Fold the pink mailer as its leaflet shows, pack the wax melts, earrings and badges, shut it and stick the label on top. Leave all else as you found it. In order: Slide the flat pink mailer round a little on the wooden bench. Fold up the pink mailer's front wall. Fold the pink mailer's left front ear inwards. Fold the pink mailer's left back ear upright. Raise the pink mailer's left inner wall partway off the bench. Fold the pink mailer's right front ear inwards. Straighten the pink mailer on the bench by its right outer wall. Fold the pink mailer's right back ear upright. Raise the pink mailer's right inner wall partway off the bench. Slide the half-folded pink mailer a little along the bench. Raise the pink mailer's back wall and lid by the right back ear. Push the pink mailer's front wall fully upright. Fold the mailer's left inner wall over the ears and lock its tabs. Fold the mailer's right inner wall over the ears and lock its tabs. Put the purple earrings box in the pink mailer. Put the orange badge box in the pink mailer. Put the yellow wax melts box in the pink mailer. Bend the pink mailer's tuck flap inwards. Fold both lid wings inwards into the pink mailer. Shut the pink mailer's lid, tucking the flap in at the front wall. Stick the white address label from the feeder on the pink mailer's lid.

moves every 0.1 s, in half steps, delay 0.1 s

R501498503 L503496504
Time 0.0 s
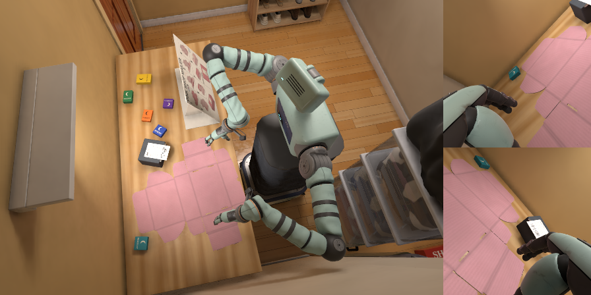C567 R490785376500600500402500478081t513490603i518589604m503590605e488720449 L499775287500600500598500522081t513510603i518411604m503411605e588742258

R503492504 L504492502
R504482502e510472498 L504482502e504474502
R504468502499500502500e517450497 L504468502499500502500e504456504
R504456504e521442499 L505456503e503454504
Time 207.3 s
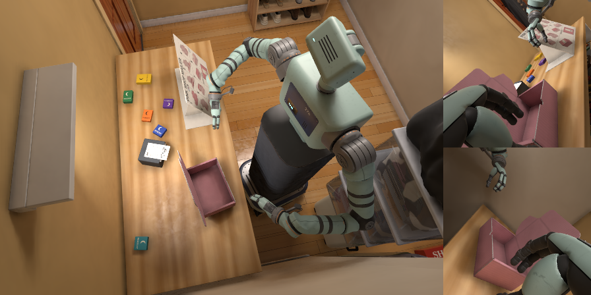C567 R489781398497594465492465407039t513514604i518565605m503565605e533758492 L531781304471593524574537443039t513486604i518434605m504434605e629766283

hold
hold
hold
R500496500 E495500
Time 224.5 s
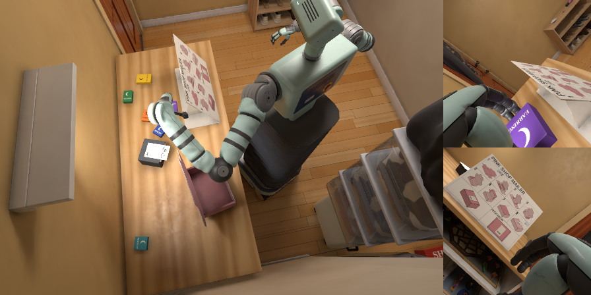C567 R572781519465594496407465489039t513514604i518565605m503565605e673757495 L444736392497599513516513402050t513493604i518430605m504430605e496728322

L558562416498490498500
L556576424498490498500e610560500
L555582430498488500500
L554586436498488500500
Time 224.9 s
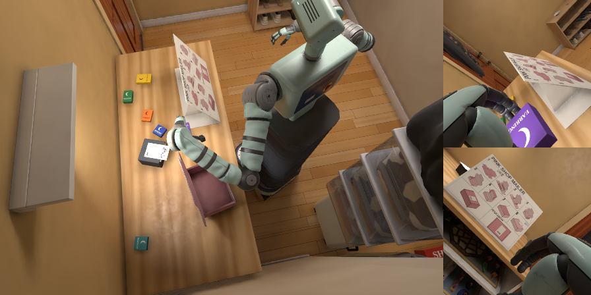C567 R573781519465594496407465489039t513514604i518565605m503565605e673757495 L458751371496599513525513404050t513493604i518430605m504430605e527743320

L556586438498488498500
L556584438498490498500e592546541
L554584438498490500500
L552586437498492500500
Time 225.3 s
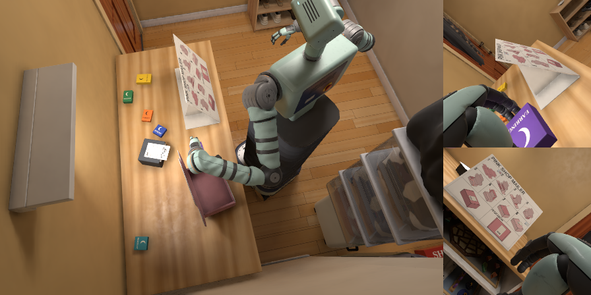C567 R573781519465594496407465489039t513514604i518565605m503565605e673757495 L471771356495599512533513407050t513493604i518430605m504430605e548754329

L554584438
L551578443e541522537
L530548465498500498500e519516524
L508514489e505504507
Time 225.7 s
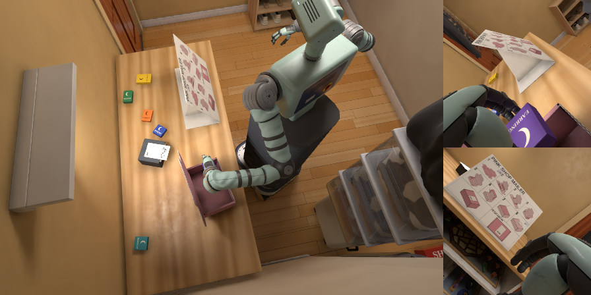C567 R573781519465594496407465489039t513514604i518565605m503565605e674758495 L482788343495599512536513408050t513493604i518430605m504430605e557758337

L498500500
hold
hold
hold
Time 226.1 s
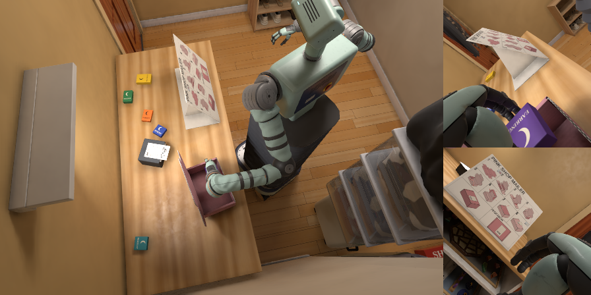C567 R573781519465594496407465489039t513514604i518565605m503565605e673757495 L482789343496599512536512408050t513493604i518430605m504430605e557758337

L497498504
L495498503
hold
hold
hold
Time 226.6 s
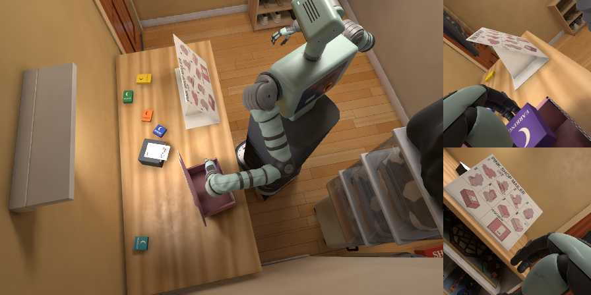C567 R573781519465594496407465489039t513514604i518565605m503565605e673757495 L482789343496599511536512407050t513493604i518430605m504430605e557758337

L497544504
L497590504500498500500
L497606504e484556556
L497600504e479550553
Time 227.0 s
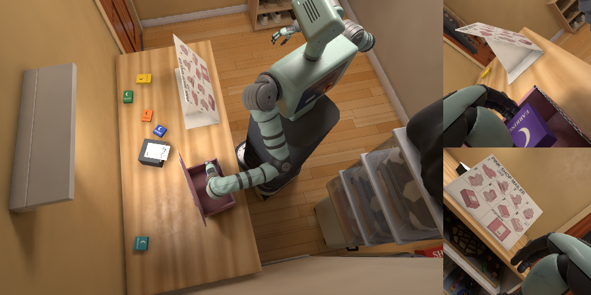C567 R573781519465594496407465489039t513514604i518565605m503565605e673758495 L482806343495599512537513408050t513493604i518430605m504430605e555766344

L497568504
L500532502
L500518500
L500516500t501491500i499505500m500503500
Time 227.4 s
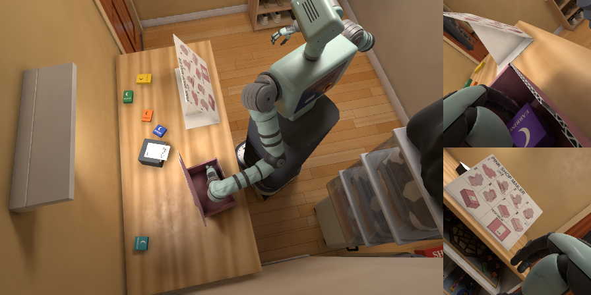C567 R573781519465594496407465489039t513514604i518565605m503565605e673758495 L482817344496599512537513408050t513493604i518430605m504430605e552771349

L500508502t500497500i500502500m500501500
L498500502t500501500i500499500m500499500
Lt500501500i500499500m500499500
Lt500502500i500498500m500498500
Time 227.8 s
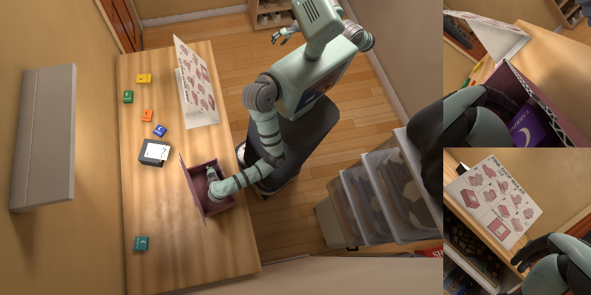C567 R573781519465594496407465489039t513514604i518565605m503565605e673758495 L482818344496599512537512408053t513495604i518429605m504429605e552771350

Lt500502500i500498500m500497500
Lt500505500i500494500m500494500
Lt500505500i500493500m500494500
Lm500495500
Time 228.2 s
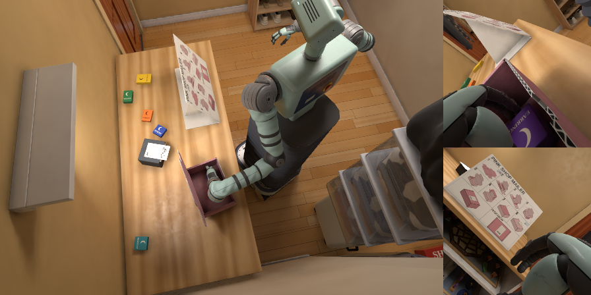C567 R573781519465594496407465489039t513514604i518565605m503565605e673758495 L481818344496599511537512408061t513498604i518425605m503424605e552771350

hold
L500490502
L500444500
L498396502e523462458
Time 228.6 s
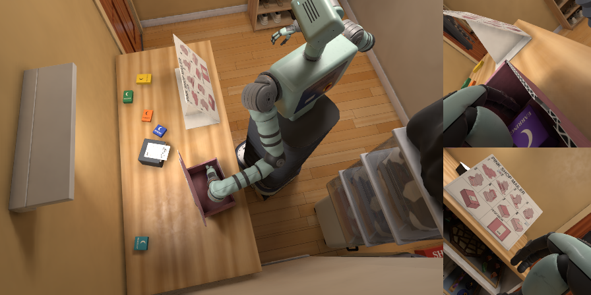C567 R573781519465594496407465489039t513514604i518565605m503565605e673758495 L482816344496599511537512408067t513501604i518421605m503421605e552771350

L494376507e517454448
L489374516t500502500i500498500m500498500e509448445
L476378530t500507500i500492500m500492500e493450443
L463386543t500509499m500490500e474456446
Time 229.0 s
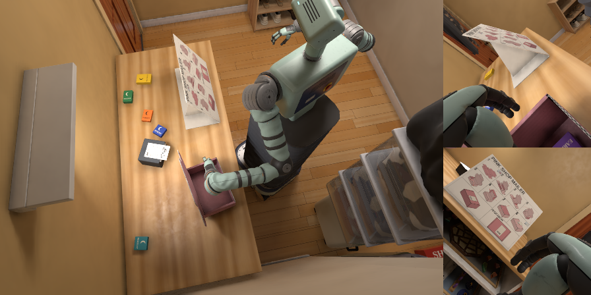C567 R573781519465594496407465489039t513514604i518565605m503565605e673758495 L480789346495599511537511408070t513502604i518419605m503420605e556761339

L452396555501504504500i500494499e456462448
L446400562498508508500e438466453
L443406568498510508500e423468458
L440412573498512510500e409470465
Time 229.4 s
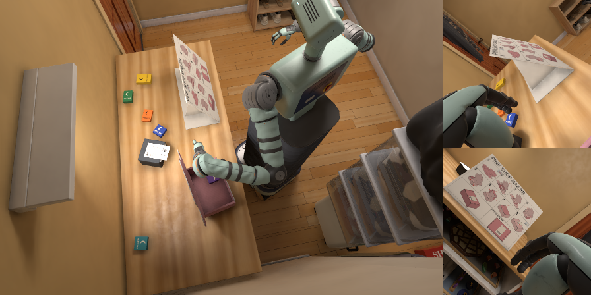C567 R573781519465594496407465489039t513514604i518565605m503565605e674758495 L468764360492599509532511406081t513510603i518412604m503411605e542750325

L436428583498514512500e396478479
L432448592498514512500e385488495
L430472602498514512500e385502511
L429494606498512512500e387516532
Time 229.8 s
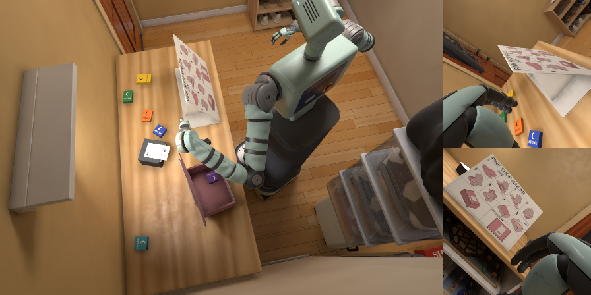C567 R573781519465594496407465489039t513514604i518565605m503565605e674758495 L453753379485599508521510403081t513510603i518411604m503411605e517747323

L429510606498512512500
L432520604497512514500
L430530600497514514500e415532566
L430540594497514514500e425538576
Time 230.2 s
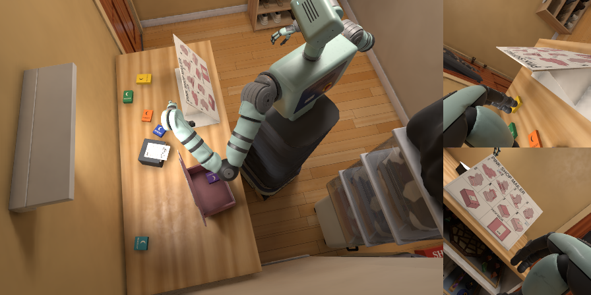C567 R572781519465594496407465489039t513514604i518565605m503565605e674758495 L437758401478597507510509401081t513510603i518411604m503411605e495751334

L427554585498512512500e440542582
L423566574498512512500
L424574562497512514500
L426580554497512514500
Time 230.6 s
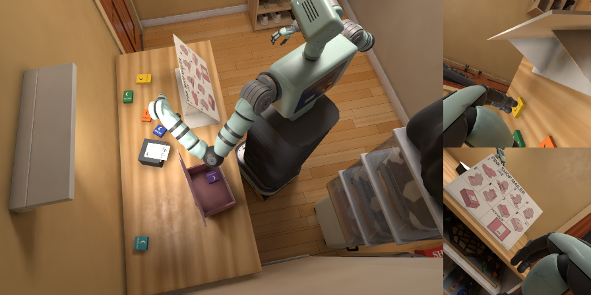C567 R572781519465594496407465489039t513514604i518565605m503565605e674758495 L420773417471595507500507400081t513510603i518411604m503411605e484759352

L426586550497514514500
L425588548495512513500e475528591
L425588546496508509500e472518594
L432580543499506506500
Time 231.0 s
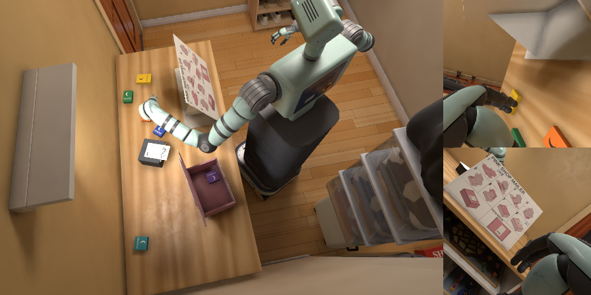C567 R572781519465594496407465489039t513514604i518565605m503565605e674758495 L405790427465593507491504400081t513510603i518411604m503411605e479764366

L461548529
L490514510499500504500
hold
hold
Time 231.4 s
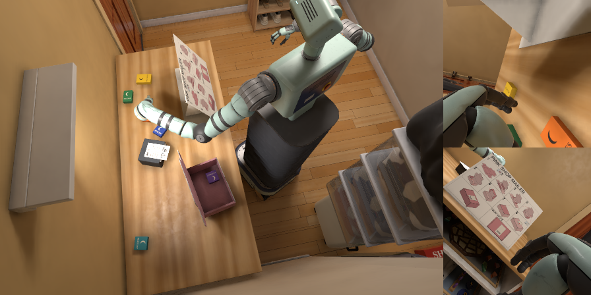C567 R572781519465594496407465489039t513514604i518565605m503565605e674758495 L398799432463593508489504401081t513510603i518411604m503411605e475764378

L502498498
hold
L493514503
L482540507
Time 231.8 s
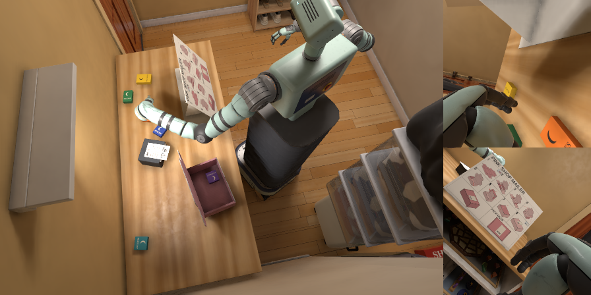C567 R572781519465594496407465489039t513514604i518565605m503565605e674758495 L397801432463593508489504401081t513510603i518411604m503411605e475764379

L476558507500502500500
L474562507
L478552506
L489536504
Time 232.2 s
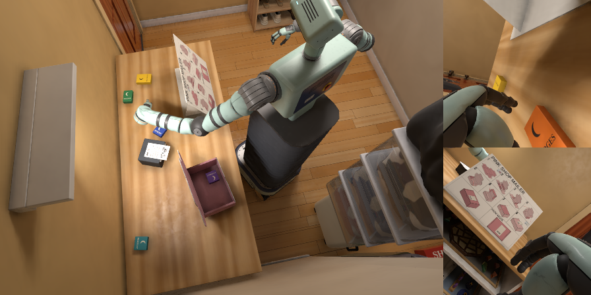C567 R572781519465594496407465489039t513514604i518565605m503565605e674758495 L392813433464593508488504401081t513510603i518411604m503411605e472762386

L496526501
L498522500
L498514498
L500504498
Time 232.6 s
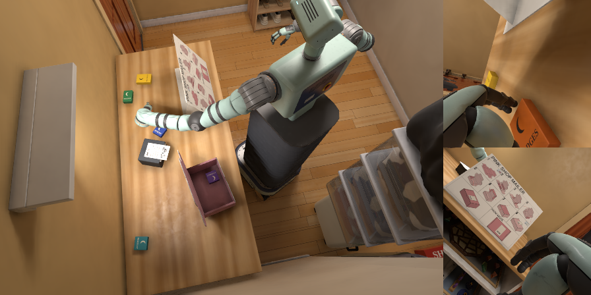C567 R572781519465594496407465489039t513514604i518565605m503565605e674758495 L391820434463593508488504401081t513510603i518411604m503411605e469760391

hold
hold
Lt500491501i500505501m500505500
Lt500485501i500511501m500511500
Lt500486501i500511501m500512500
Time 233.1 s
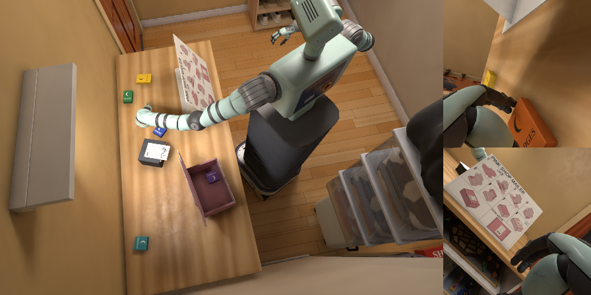C567 R572781519465594496407465489039t513514604i518565605m503565605e674758495 L391820434463593508488504401078t513505604i518415606m503413605e469760391

Lt500489500i500508499m500512500
Lt500499500i500497500m500499500
Lt500494501i500499501m500499500
Lt500489501i500503501m500501500
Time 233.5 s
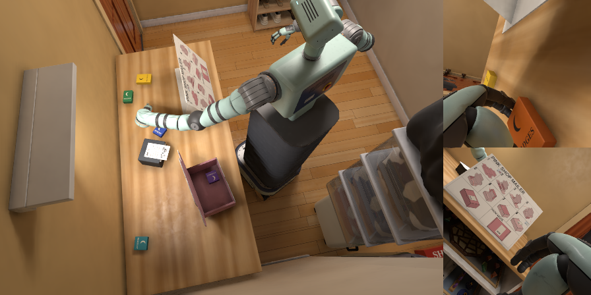C567 R572781519465594496407465489039t513514604i518565605m503565605e674758495 L391820434463593508488504401068t513500604i518419606m503420605e469760391

Lt500488501i499506501m500505500
hold
Lt500490500i500506501
hold
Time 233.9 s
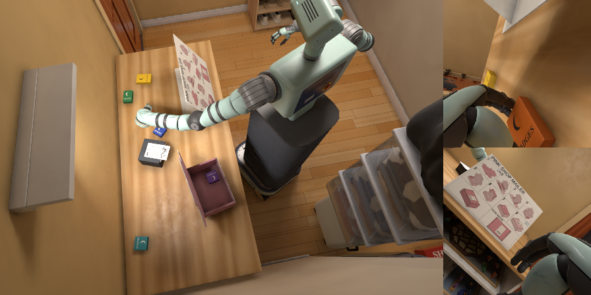C567 R572781519465594496407465489039t513514604i518565605m503565605e674758495 L391820434463593508488504401066t513497605i518419606m503419605e469760391

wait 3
L505494497
hold
L504496499
hold
